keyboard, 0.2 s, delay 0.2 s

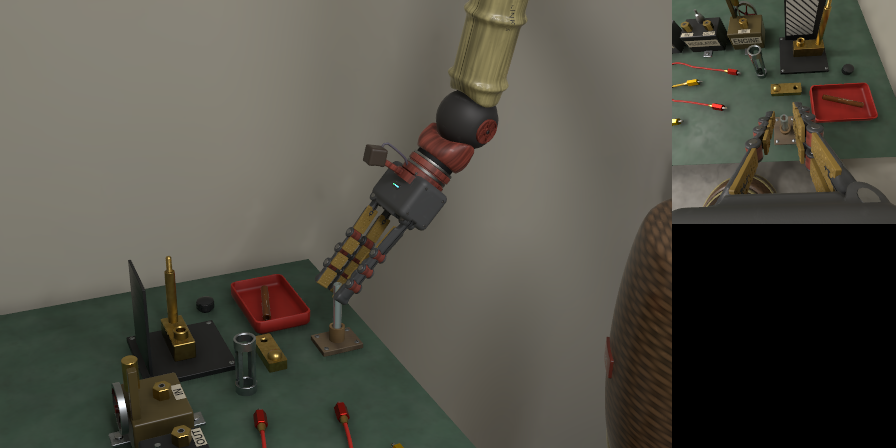R 15 558 1026, -59 76 -26, -40 1 92, 28. Camera 654, 1 42 91, 100 -1 0

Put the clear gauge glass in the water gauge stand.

> f1 x28
